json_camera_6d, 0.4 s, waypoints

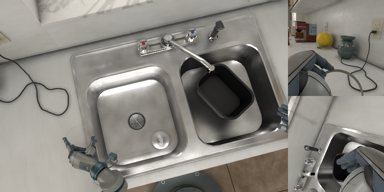R 446 66 885, -90 -35 27, 42 -49 76, 93, tips 15 -10 122, 21 103 119, 4 105 123, -13 105 119, -28 101 98. L -239 162 1020, -22 -59 77, 95 4 30, 54, tips 17 3 122, 15 -100 120, 7 -32 73, -8 -29 66, -17 -31 58. Camera 1133, 0 -21 -98
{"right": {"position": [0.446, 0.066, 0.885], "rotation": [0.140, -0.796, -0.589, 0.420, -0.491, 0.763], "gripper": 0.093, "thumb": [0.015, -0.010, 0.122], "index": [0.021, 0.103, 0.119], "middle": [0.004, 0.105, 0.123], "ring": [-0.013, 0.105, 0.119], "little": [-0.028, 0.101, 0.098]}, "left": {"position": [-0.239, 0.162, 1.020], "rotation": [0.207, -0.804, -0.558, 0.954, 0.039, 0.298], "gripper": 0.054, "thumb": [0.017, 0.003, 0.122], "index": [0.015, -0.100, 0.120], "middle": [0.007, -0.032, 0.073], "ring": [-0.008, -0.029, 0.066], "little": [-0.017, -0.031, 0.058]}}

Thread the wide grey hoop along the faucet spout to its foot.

{"right": {"position": [0.446, 0.066, 0.885], "rotation": [0.139, -0.796, -0.589, 0.420, -0.491, 0.763], "gripper": 0.093, "thumb": [0.015, -0.010, 0.122], "index": [0.021, 0.103, 0.119], "middle": [0.004, 0.105, 0.123], "ring": [-0.013, 0.105, 0.119], "little": [-0.028, 0.101, 0.098]}, "left": {"position": [-0.151, 0.113, 1.022], "rotation": [0.479, -0.702, -0.527, 0.870, 0.300, 0.390], "gripper": 0.040, "thumb": [0.017, -0.007, 0.123], "index": [0.015, -0.094, 0.122], "middle": [0.007, -0.032, 0.073], "ring": [-0.008, -0.030, 0.065], "little": [-0.016, -0.031, 0.060]}}
